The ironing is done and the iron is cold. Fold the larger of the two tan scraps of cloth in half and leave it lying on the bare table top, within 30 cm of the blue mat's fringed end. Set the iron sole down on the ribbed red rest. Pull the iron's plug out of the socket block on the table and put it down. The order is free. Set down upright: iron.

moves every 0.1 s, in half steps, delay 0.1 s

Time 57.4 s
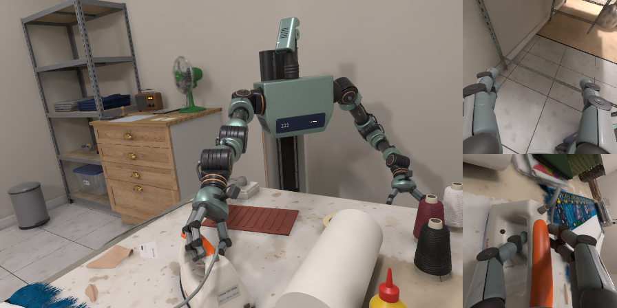C515 R477584379487555417438430464024t500474645i512517646m488513646e495557507 L656643516478553418403491521126t500575645i512426647m488426647e671592640

Rt500528488i500479491m500480491
R500496504t500529488i500477491m500479491
Rt500529487i500477490m500479490
Rt500530487i500477490
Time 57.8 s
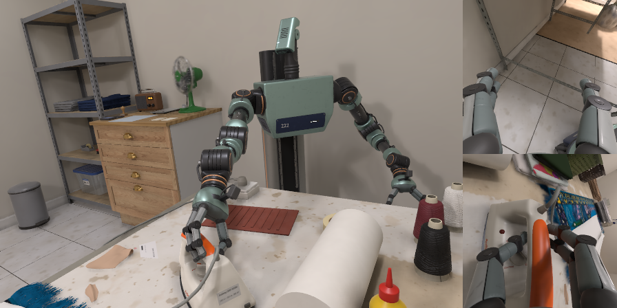C515 R477584379487555417438430464021t500475644i512516646m488510645e495557507 L656643516478553418403491521126t500575645i512426647m488426647e671592641

Rt500530486i500477490
R502486504t500529486i500475488
R504486506t500520490i500475487m500490495
Rt500518490i500488494m500489494
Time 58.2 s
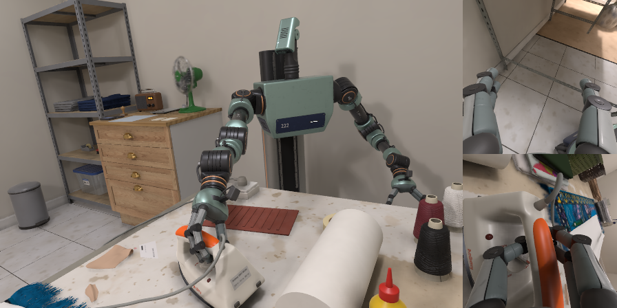C515 R477584379487554417438430464000t500493638i512500639m488497639e495557507 L656643516478553418403491521126t500575645i512426647m488426647e671592641

R502494504t500522488i500486494m500484492
hold
Rt500522487i500484492m500483491
Rt500523485i500483490m500483490
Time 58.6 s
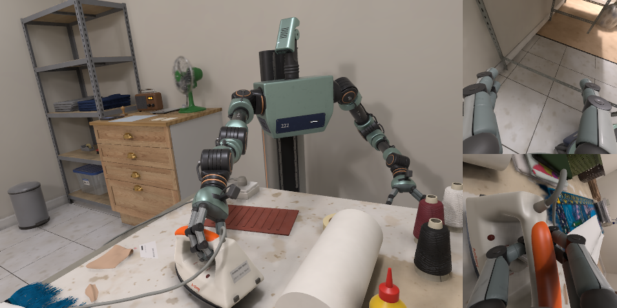C515 R477584379487554417438430464000t500494639i512499641m488496640e495557507 L656643516478553418403491521126t500575645i512426647m488426647e671592641

Rt500524485i500483490m500482490
Ri500483490
Rm500482489
R502492506t500525484i500482490 L500500502
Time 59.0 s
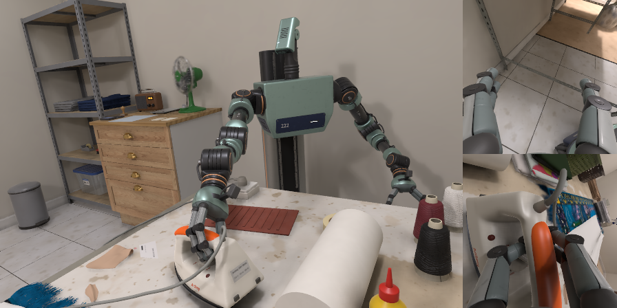C515 R477584379487554417438430464000t500494640i512498641m488494641e495557507 L656643516478553418403491521126t500575645i512426647m488426647e671592641

R502482506i500482489m500482489e500482498 L500490502e502488498
R500468506e500466498 L502476502e502472498
R500452506t500525483i500482488m500482488e500452498 L502462502e504458498
R501442508t500526483m500482488e500450498 L502452504e510452499
